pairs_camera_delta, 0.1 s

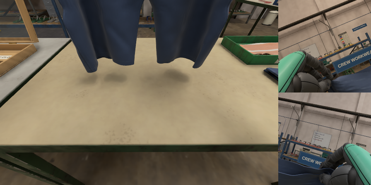R 169 -442 123, -52 -3 85, 0 -100 -4, 0, tips 14 45 123, 22 55 126, 4 55 126, -12 47 121, -27 49 110. L -160 -440 118, 34 -3 94, -1 100 4, 0, tips 17 -46 122, 26 -56 126, 4 -52 125, -12 -48 122, -27 -50 109. Base. Head 0 24. Camera 304, 0 -72 -69

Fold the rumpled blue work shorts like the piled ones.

R: position x=+0 y=+0 z=-1 thumb thumb_x=+5 thumb_y=+27 thumb_z=-14 index index_x=-3 index_y=-19 index_z=-8 middle middle_x=+1 middle_y=-12 middle_z=-6 ring ring_x=+0 ring_y=+0 ring_z=+0 | L: position x=+0 y=+0 z=-1 thumb thumb_x=+2 thumb_y=-24 thumb_z=-13 index index_x=-7 index_y=+19 index_z=-9 middle middle_x=+1 middle_y=+7 middle_z=-4 ring ring_x=+0 ring_y=+0 ring_z=+0 little little_x=+0 little_y=+0 little_z=+0 | base forward=+0 left=+0 turn_left=+0.0
